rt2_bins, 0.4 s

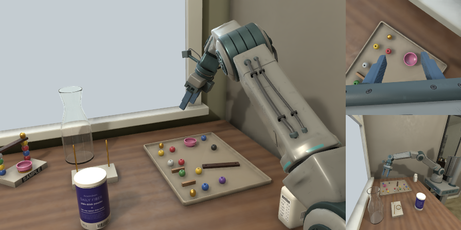R 798 -49 176, 35 31 -88, 66 -75 0, 62. Base. Camera -185 346 541, 88 -30 -36, -33 -94 -2

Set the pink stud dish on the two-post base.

0 154 110 118 133 122 90 112 128 128 128
